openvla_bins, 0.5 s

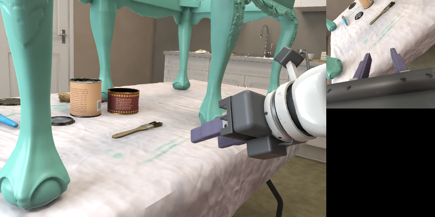R 75 45 446, -55 29 78, 83 21 51, 45. Camera 209, 6 -98 -21

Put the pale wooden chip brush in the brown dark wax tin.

87 114 179 78 179 128 104
